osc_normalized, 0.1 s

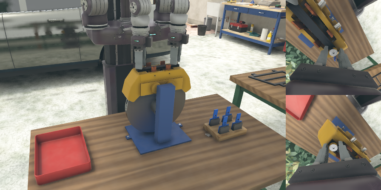R 374 -77 1065, 1 0 -100, -79 61 -1, 35. L 373 87 1065, 0 0 -100, -66 75 0, 35. Base. Camera 1196 -398 1377, -82 33 -46, 37 93 1

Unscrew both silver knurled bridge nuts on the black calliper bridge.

[0.000, 0.000, -0.002, 0.008, 0.000, -0.330, 0.25, 0.000, 0.000, 0.000, -0.001, 0.001, -0.325, 0.25, 0.000, 0.000, 0.000]
